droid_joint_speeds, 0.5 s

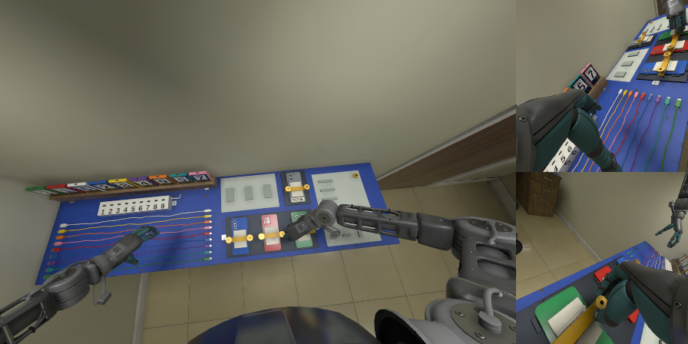R joints 28 62 -85 113 81 -39 -74, 215 -173 43, 0 0 -100, -34 94 0, 21, tips 14 28 124, 24 63 125, 7 66 125, -10 41 60. L joints 40 106 -100 124 -7 2 66, 252 414 155, 0 0 -100, -82 57 0, 96, tips 15 12 123, 21 -106 124, 4 -106 125, -13 -107 122. Torso joints 584. Base. Head -9 69. Camera 215 -9 864, 36 -5 -93, -15 -99 0

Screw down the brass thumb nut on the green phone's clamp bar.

[0.09, -0.13, -0.02, -0.09, 0.07, -0.35, -0.39, 0.97, 0.001, 0.021, -0.007, -0.003, -0.013, -0.004, -0.002, -0.009, -0.003, 0.000, 0.001, -0.013, 0.00, 0.00, 0.00, 0.00, 0.00, 0.00, 0.00, 0.00, 0.000, 0.000, 0.000, 0.000, 0.000, 0.000, 0.000, 0.000, 0.000, 0.000, 0.000, 0.000, -0.001, 0.000, 0.000, 0.000, 0.00, 0.00]
